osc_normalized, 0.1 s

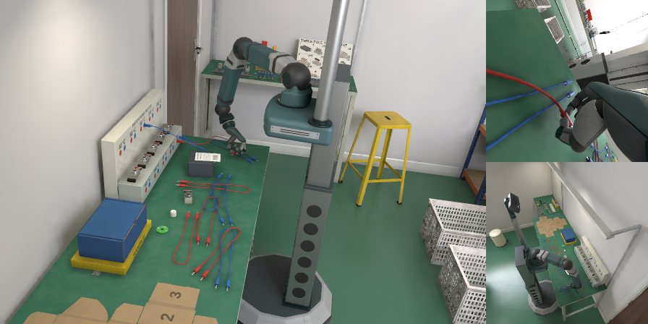R 319 -209 817, 8 43 -90, -98 18 0, 0, tips 19 34 106, 19 55 108, 6 43 67. Base. Camera -49 1718 1824, 15 -87 -47, -97 -21 8

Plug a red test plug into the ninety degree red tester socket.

[-0.001, 0.001, 0.008, 0.000, 0.000, 0.000, 1.00, 0.000, 0.000, 0.000, 0.000, 0.000, 0.000, 0.000, 0.000, -0.006, 0.000, 0.000, 0.000]
